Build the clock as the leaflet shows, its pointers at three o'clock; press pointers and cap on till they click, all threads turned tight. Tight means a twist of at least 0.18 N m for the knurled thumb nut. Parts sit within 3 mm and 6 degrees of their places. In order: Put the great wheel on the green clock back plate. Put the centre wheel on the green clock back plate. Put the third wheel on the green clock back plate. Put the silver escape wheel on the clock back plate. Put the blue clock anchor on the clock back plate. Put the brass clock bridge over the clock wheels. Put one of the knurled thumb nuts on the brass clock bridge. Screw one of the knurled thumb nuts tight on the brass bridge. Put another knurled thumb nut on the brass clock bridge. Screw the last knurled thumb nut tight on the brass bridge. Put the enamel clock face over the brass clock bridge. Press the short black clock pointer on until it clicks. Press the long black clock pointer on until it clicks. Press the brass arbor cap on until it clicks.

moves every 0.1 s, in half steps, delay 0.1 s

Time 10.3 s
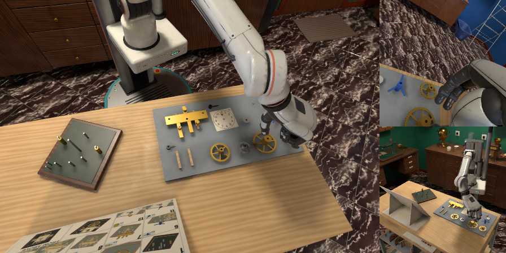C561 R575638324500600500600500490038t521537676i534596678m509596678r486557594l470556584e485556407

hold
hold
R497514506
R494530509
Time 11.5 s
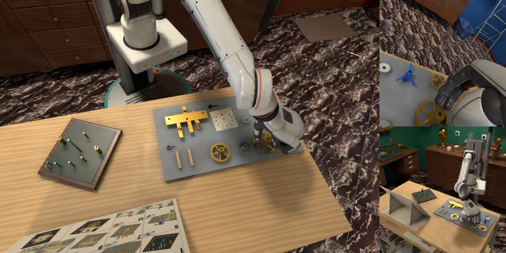C561 R574653326500600501600500490032t521540676i534593678m509592678r486557594l470556584e486558406

Rt500504500i500495500m500495500
Rt500503500i500495500m500495500
Rt500503500i500495500m500495500
Rt500503500i500495500m500495500
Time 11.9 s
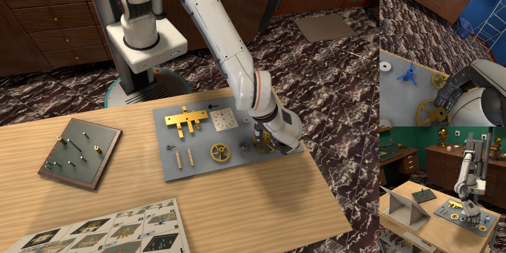C561 R574653326500600500600500490021t521544676i534586678m509586678r486557594l470556584e486558406

Rt500504500i500495500m500495500
Rt500504500i500495500m500495500
Rt500499500i500499500m500499500
Rt500504499i499498499m500498499r500500498l500500499
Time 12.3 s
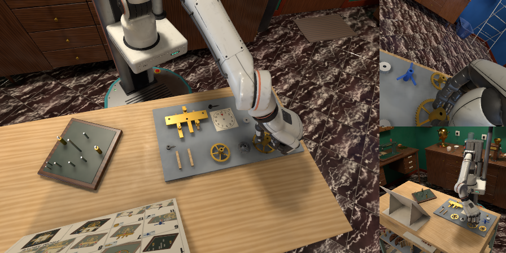C561 R574653326500600500600500490018t521544677i534583678m509583678r486557594l470556584e486558406

Rt501510497i499496498m500496497r500500496l500500496
Rt501513496i499495498m499495497r500500496l501500496
Rt501512497r500500496l501501496
Rt500507499m500496499r500500496l501501496
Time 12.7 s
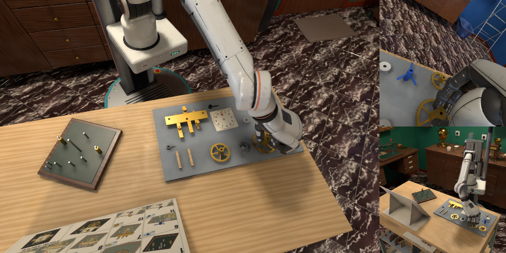C561 R574653326500600500600500490014t521547676i534583678m508582677r486557589l470556579e486558406

Rr500501496
Rr500501496l500501497
Rt501508498r500501496l500501497
hold
